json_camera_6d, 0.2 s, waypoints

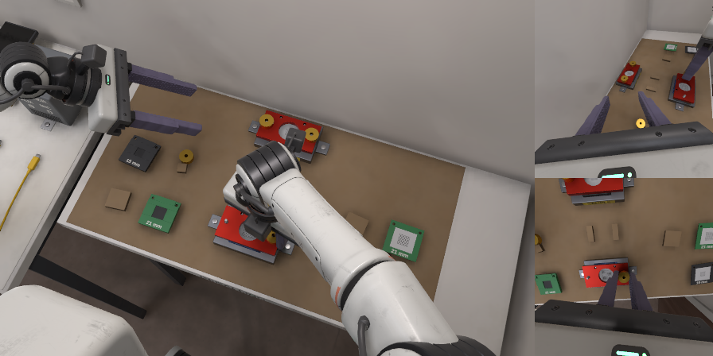R 10 94 820, 3 38 92, 84 49 -23, 25. L -131 -117 843, 78 12 61, 16 91 -38, 67. Camera 844, -4 -38 -92
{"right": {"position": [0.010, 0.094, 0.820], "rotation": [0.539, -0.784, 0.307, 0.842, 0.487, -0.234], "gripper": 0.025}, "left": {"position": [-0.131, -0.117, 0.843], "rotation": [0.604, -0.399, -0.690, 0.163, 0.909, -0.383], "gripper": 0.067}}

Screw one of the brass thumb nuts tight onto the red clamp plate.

{"right": {"position": [0.011, 0.093, 0.822], "rotation": [0.871, -0.466, 0.158, 0.490, 0.796, -0.355], "gripper": 0.016}, "left": {"position": [-0.130, -0.117, 0.844], "rotation": [0.604, -0.400, -0.690, 0.163, 0.909, -0.384], "gripper": 0.067}}
